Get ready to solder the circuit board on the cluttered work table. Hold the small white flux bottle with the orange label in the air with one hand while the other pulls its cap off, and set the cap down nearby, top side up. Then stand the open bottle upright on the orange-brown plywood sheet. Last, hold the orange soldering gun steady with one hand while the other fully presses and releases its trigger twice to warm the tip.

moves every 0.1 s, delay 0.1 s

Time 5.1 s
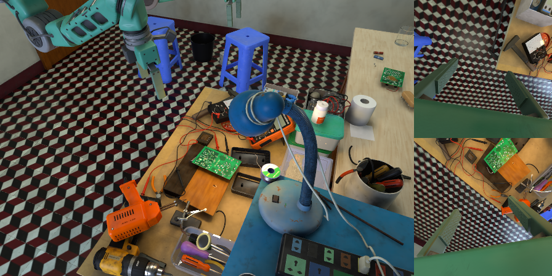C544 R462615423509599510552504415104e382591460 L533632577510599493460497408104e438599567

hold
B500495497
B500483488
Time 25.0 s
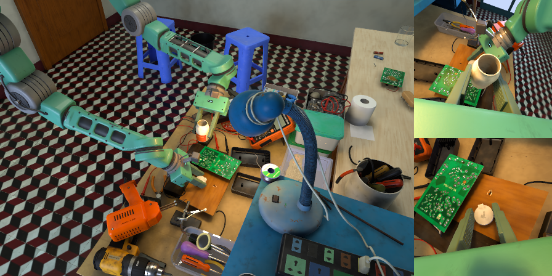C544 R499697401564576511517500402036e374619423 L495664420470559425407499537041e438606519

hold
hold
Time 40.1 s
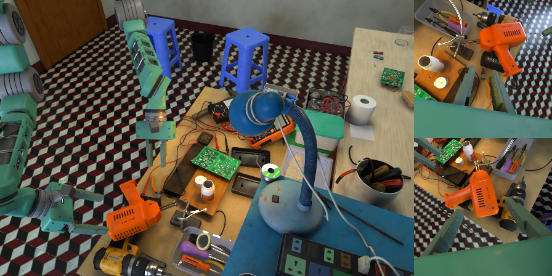C544 R432669353567570525536500407092e364618428 L462669390499579439401508512030e431600516

hold
hold
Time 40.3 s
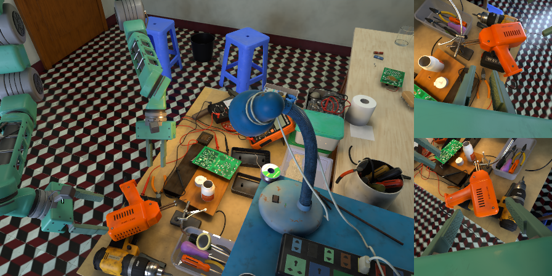C544 R432669353567570525536500407092e364618428 L462669390499579439401508512030e431600516

hold
hold
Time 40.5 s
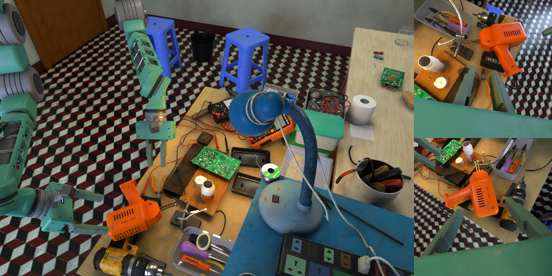C544 R432669353567570525536500407092e364618428 L462669390499579439401508512030e431600516

done
